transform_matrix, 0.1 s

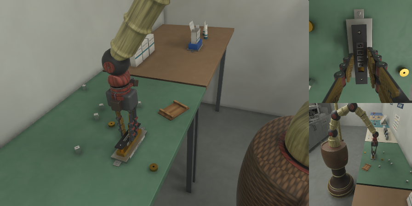R 549 234 65, 0 0 -100, -92 -38 0, 29. Base. Camera 5 574 618, 62 -54 -57, -69 -72 -7
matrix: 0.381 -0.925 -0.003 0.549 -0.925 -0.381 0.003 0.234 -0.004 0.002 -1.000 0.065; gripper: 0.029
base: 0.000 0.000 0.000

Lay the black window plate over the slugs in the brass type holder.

matrix: 0.381 -0.925 -0.003 0.549 -0.925 -0.381 0.003 0.234 -0.004 0.002 -1.000 0.064; gripper: 0.023
